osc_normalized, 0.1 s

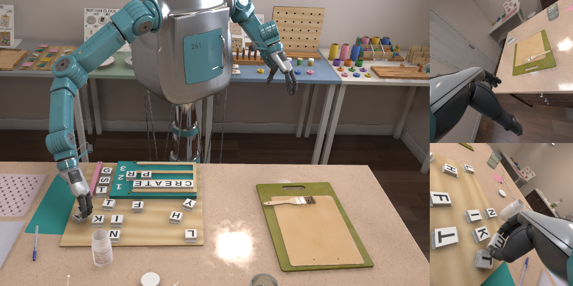R 293 -647 69, 0 -1 -100, 99 -17 0, 32, tips 15 24 124, 21 70 125, 4 72 125. L 368 180 290, 0 0 -100, -100 0 0, 96, tips 15 12 123, 21 -106 124, 4 -106 125. Base. Camera 1261 -1027 960, -60 59 -54, 67 74 5

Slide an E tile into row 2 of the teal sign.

[-0.044, 0.072, 0.000, 0.005, -0.001, 0.243, 0.64, 0.000, 0.000, 0.000, 0.000, 0.000, 0.000, 0.000, 0.000, 0.000, 0.000, 0.000, 0.000, 0.000, 0.000, 0.000, -1.00, 0.000, 0.000, 0.000, 0.000, 0.000, 0.000, 0.000, 0.000, 0.000, 0.000, 0.000, 0.000]
